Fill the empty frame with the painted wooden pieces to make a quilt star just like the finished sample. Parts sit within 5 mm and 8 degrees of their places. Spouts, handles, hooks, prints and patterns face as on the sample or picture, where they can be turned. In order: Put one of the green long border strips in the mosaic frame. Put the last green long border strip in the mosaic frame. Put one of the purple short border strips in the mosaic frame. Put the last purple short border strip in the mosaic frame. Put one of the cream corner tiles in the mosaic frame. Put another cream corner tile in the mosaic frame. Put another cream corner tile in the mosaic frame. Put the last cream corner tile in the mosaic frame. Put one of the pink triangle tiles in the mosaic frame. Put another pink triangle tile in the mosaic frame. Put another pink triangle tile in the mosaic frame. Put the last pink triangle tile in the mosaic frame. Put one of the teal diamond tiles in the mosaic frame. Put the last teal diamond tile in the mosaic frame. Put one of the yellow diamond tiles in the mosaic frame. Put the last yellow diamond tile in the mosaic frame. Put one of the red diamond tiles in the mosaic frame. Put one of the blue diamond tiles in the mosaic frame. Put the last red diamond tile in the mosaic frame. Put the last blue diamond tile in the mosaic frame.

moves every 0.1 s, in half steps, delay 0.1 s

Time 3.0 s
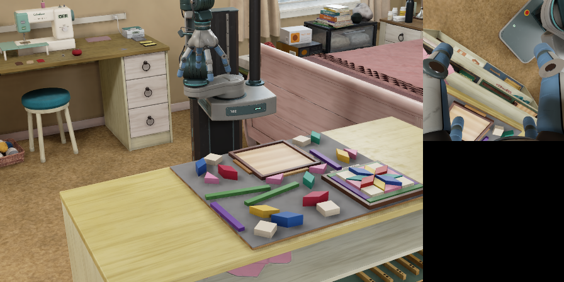C522 R492644776500600500596500526160t500407658i593500658m500593658r407500658e482588844

hold
B500500497
B500500489
B500500477
B500500465
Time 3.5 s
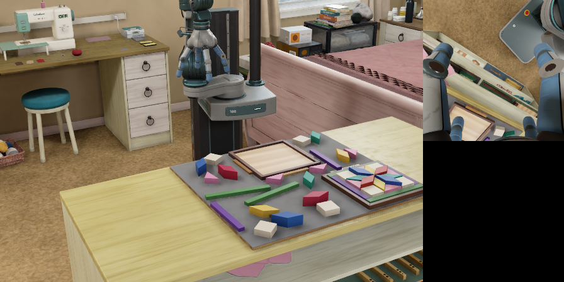C522 R490644777500600500597500524160t500407658i593500658m500593658r407500658e482588844

R498500500 B500500454
B500500445
B500500438
B500500432
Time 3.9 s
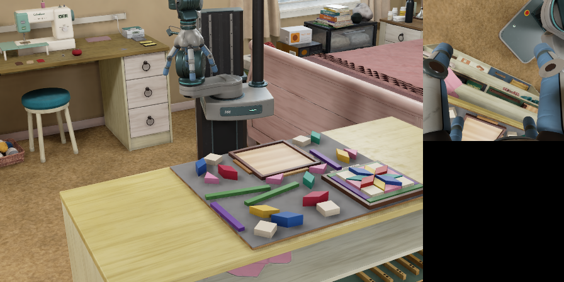C522 R476644781500600500599500510160t500407658i593500658m500593658r407500658e479588848

B500500427
B500500424
R498500502 B500500422
B500500421
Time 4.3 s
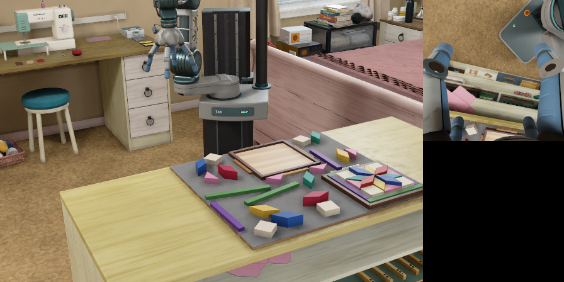C522 R457644791500600500599500488160t500407658i593500658m500593658r407500658e474588856

B500500422
B500500426
B500500432
B500500439
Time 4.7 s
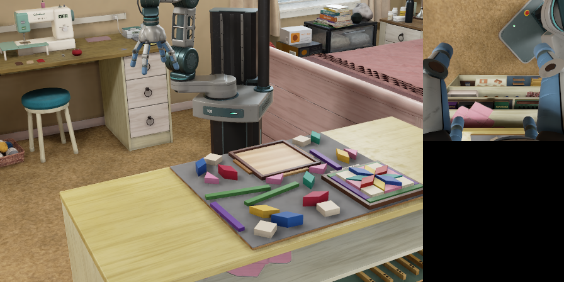C522 R440644806500600500594500465160t500407658i593500658m500593658r407500658e472588865

R502500498 B500500446
B500500455
B500500465
B500500476
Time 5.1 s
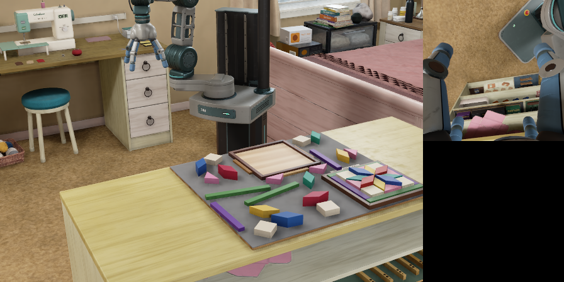C522 R431644818500600500587500451160t500407658i593500658m500593658r407500658e472588872

B500500488
R502498498 B502500497
B509500501
R500500498 B520500501
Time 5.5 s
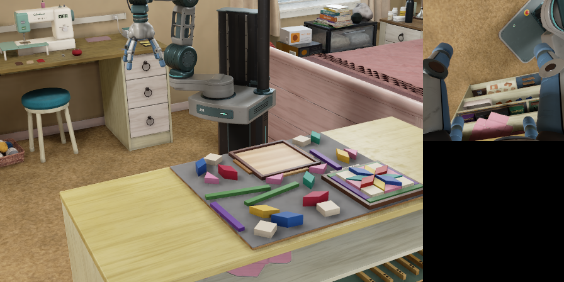C522 R430644820500600500586500448160t500407658i593500658m500593658r407500658e472588874

B530500501
B539500501
B547500501
B554500500
